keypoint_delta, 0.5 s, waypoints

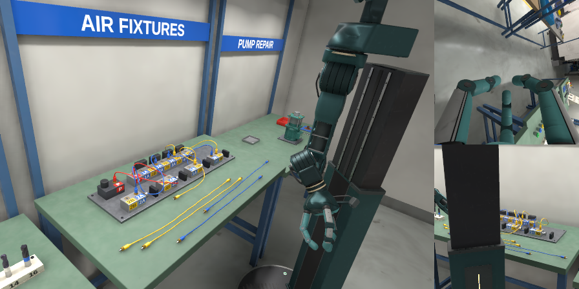R 358 526 564, -6 60 -80, -89 -40 -24, 25, tips 0 -21 152, 18 10 152, -18 10 152. Base. Camera 730, 5 41 91, 99 -12 0

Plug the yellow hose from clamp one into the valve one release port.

R500500501502502501494498499t500500500i500500500m500500500 B565490322
